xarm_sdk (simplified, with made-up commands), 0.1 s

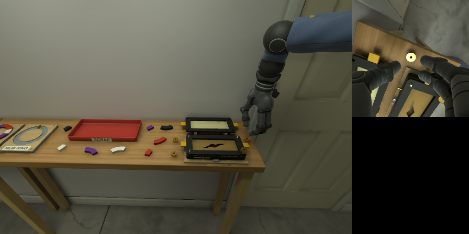R 718 -298 962, 0 1 -100, -94 -33 0, 34, tips 0 -29 176, 15 27 177, -15 27 178. Base. Head 2 35. Camera 144 -3 1413, 82 3 -58, 3 -100 0
arm.set_servo_cartesian([717.6, -298.2, 962.3, -179.9, 0.6, -70.6])
arm.set_gripper_position(187)
arm.move_thumb(0.0, -29.0, 176.4)
arm.move_index(15.2, 27.2, 177.4)
arm.move_middle(-15.2, 27.0, 177.6)
base.move(0.0, 0.0, 0.0)
head.move(2.0, 35.1)

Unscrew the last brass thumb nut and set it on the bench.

arm.set_servo_cartesian([710.3, -294.5, 972.9, -180.5, 0.3, -89.1])
arm.set_gripper_position(190)
arm.move_thumb(0.0, -29.1, 176.4)
arm.move_index(15.2, 28.1, 177.5)
arm.move_middle(-15.2, 27.2, 177.6)
head.move(1.9, 35.1)
